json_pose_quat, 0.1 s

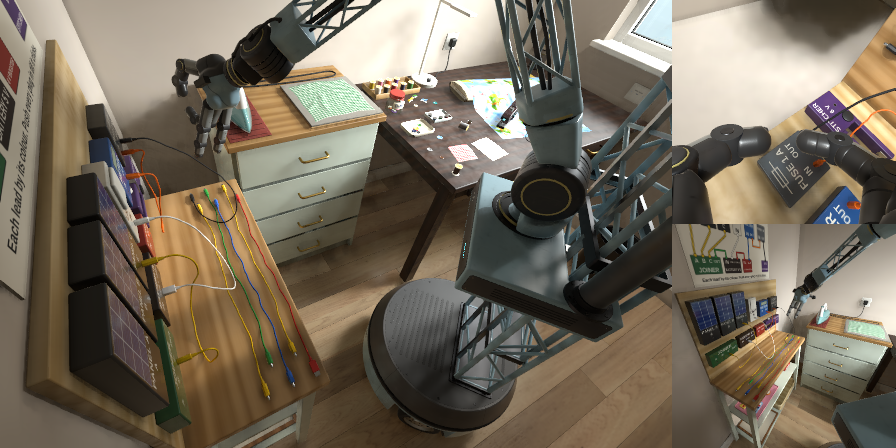R 924 128 1074, 81 10 -57, -57 33 -75, 22, tips 0 -24 157, 30 125 157, 0 21 160, -30 123 158. Base. Camera 335 702 1519, 18 -64 -75, -92 -37 10
{"arm": {"position": [0.924, 0.128, 1.074], "rotation": [0.402, -0.530, 0.710, -0.228], "gripper": 0.022, "thumb": [0.000, -0.024, 0.157], "index": [0.030, 0.125, 0.157], "middle": [0.000, 0.021, 0.160], "ring": [-0.030, 0.123, 0.158]}, "base": [0.000, 0.000, 0.000]}

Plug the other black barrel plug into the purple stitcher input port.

{"arm": {"position": [0.913, 0.113, 1.051], "rotation": [0.367, -0.577, 0.680, -0.264], "thumb": [0.000, -0.023, 0.158], "ring": [-0.030, 0.125, 0.157]}}
